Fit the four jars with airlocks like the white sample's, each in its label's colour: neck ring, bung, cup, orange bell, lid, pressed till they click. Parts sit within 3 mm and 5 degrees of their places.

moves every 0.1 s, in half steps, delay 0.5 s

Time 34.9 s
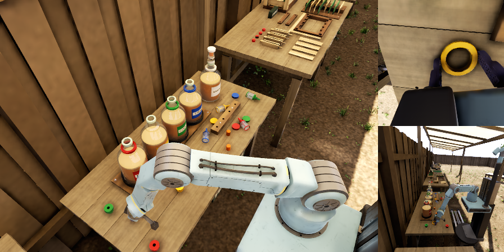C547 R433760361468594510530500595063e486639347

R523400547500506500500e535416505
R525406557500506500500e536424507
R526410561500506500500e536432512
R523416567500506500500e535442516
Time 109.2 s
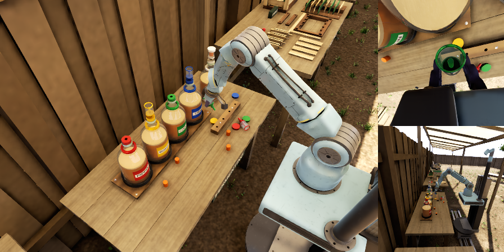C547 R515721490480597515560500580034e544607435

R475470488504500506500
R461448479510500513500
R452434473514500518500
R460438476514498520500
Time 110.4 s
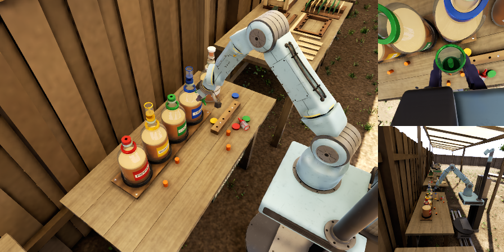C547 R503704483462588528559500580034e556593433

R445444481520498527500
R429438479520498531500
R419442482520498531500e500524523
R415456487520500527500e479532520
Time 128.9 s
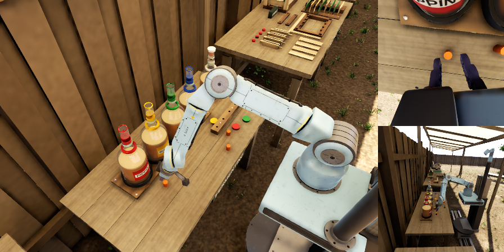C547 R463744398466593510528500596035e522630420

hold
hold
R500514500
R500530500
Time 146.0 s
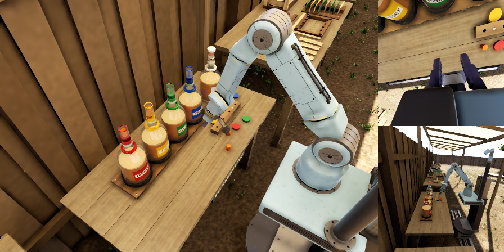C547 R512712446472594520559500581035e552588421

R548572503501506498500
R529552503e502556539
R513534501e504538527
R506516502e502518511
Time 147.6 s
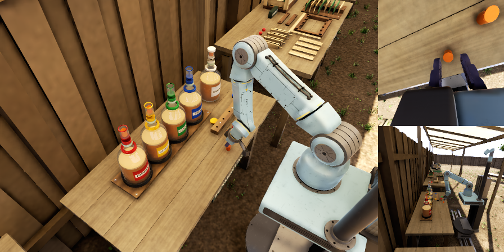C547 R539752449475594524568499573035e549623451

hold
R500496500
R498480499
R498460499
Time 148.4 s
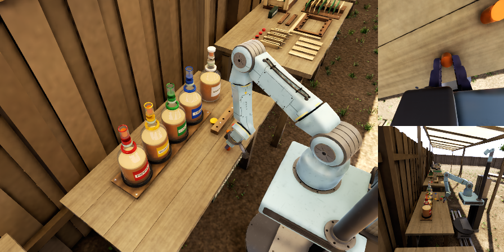C547 R539756450474594523568500573021e550627454

R460404515
R455402517500496500500
R452406518
R446406522500496500500
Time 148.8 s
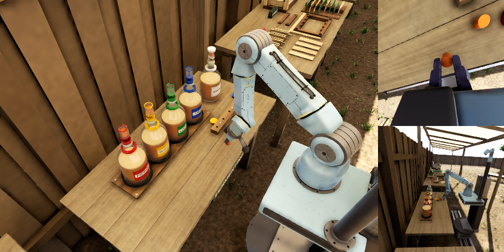C547 R537742450474594523568500574021e552613448

R443410521500496500500
R442414523500496500500
R438416523500496500500
R435420524500496500500
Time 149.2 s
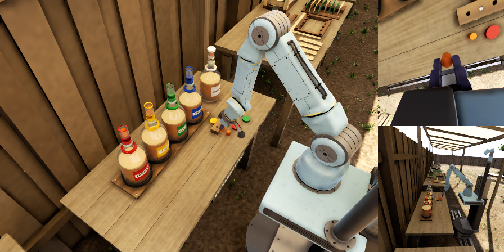C547 R529721453474594522566500575021e558593434

R430420527500496500500
R426424530500496500500
R422432530500496500500
R418436530500496500500
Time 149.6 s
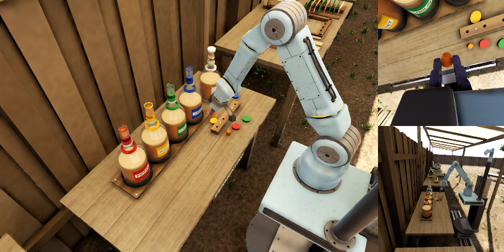C547 R517701458473594522563500577021e562581421

R415444532
R412448535500498500500
R415466532500498500500
R424478531
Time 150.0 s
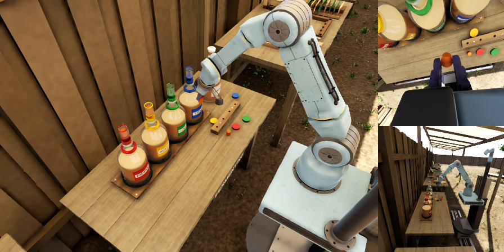C547 R502683463473594521561500579021e561579414

R447494520501498503500
R470506510
R490508505
R495502502500500500500
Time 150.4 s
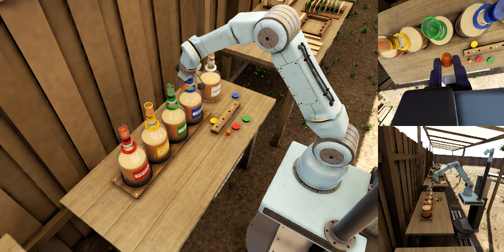C547 R484670470473594520559500581021e554584415

R500500500
hold
hold
hold
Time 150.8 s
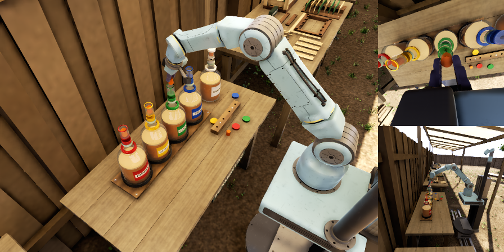C547 R472668474472594520558500581021e547591418

R497506497
R496510494
R497518497
R500522500
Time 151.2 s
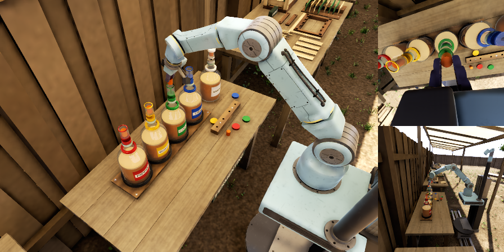C547 R471669475472594520558500581021e546591418

R500524500
R500520500
R501514498
R500510500
hold
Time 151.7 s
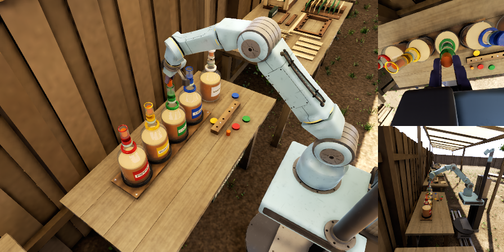C547 R471671474472594520558500581021e546592418

hold
hold
R500500500500500500510
hold
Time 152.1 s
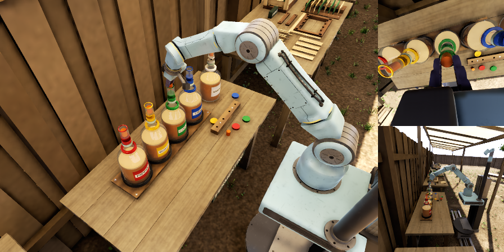C547 R471675474472594520558500581021e545593419

hold
hold
hold
R500500500500500500492
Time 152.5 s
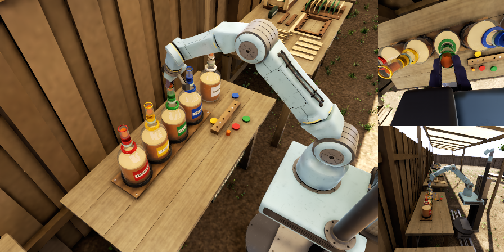C547 R471676474472594520558500581021e544594419

hold
hold
hold
hold
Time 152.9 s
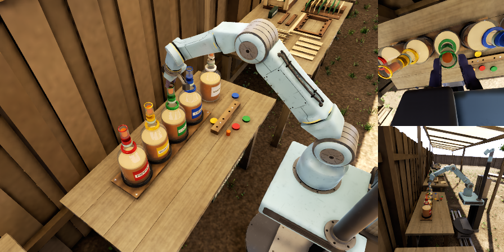C547 R471676474472594520558500581031e544594419

hold
R501498498500500500509
R501494498
R508488495
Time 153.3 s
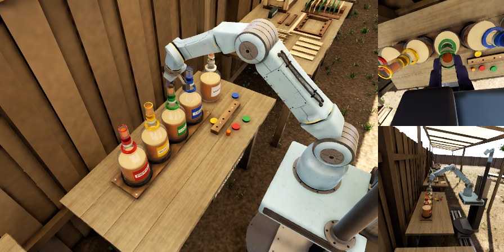C547 R471676474472594520558500581023e544594419

R519486490
R541494488500502500500
R564508488500504500503
R585526490500504500500
R597540488500506500500
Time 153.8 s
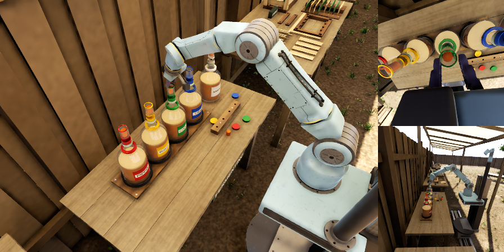C547 R471675474472594520558500581032e545593419

R595554492500508500500
R595562494500508500500
R589570498498508499500
R584574498499508497500
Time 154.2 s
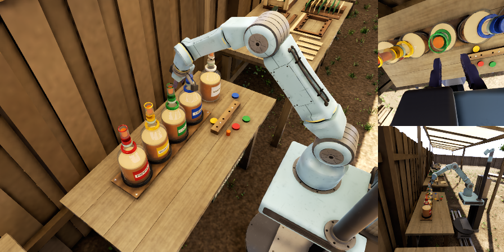C547 R482675471472594521560500580035e550587416

R579580500501508498500
R573584500500508500500
R571588504500508500500
R567590504500508500500
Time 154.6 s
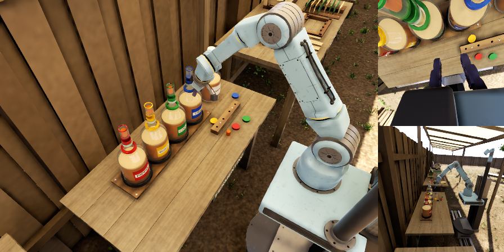C547 R502687470473594522564500577035e558582418

R561592504500508500500
R555594506500508500500
R552596509500508500500
R550598511500508500500
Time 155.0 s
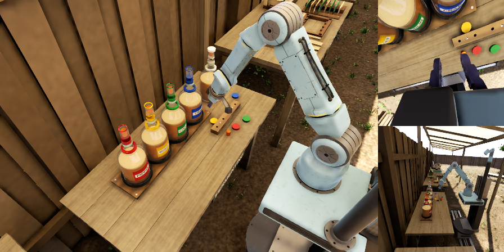C547 R519705470475594523568500573035e561585427

R541594510500506500500
R531582508500504500500
R519560505e503556536
R512538502e504538523
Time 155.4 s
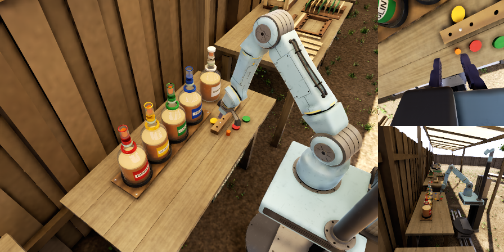C547 R532726471476594525573500569035e562597442

R504518501e500518511
Re499506502
hold
hold
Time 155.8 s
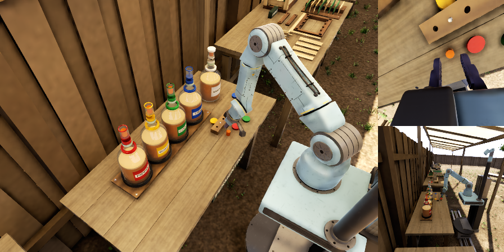C547 R540745474477594526576500566035e563614456

hold
hold
R500516500
R500530500
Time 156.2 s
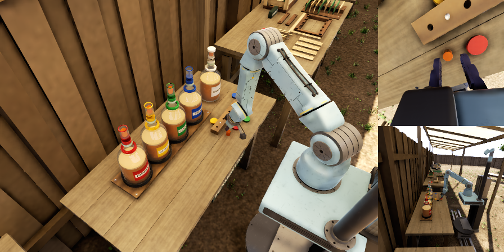C547 R541748474477594526576500566035e563619459

R500536500
R500530500500502500483
R502518501
R502506501
hold
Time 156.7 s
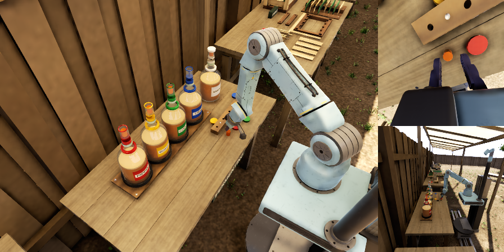C547 R541749474477594526576500566035e563620459

R500500500500498500494
hold
R500496500500500500500
R500482500
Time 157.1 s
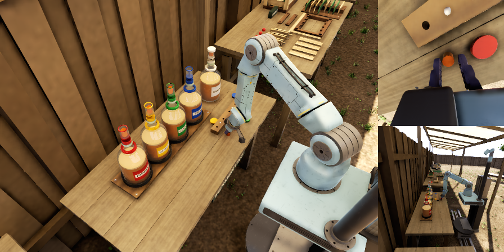C547 R541756474478594526576500565025e562626461

R500462500
R497436503
R493416506
R489404506
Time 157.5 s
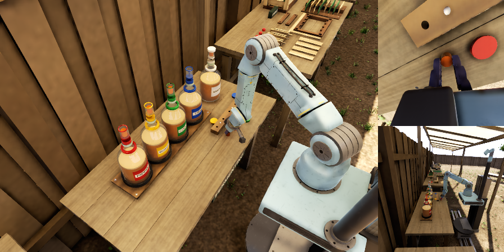C547 R541756474477594526576500566020e562626462

R486402509
R480402512
R476400517
R472404517
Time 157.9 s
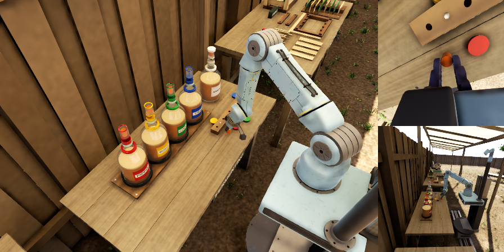C547 R541748474477594526576500565020e563619459

R469404520500498500500
R465406523
R460408525
R454410530
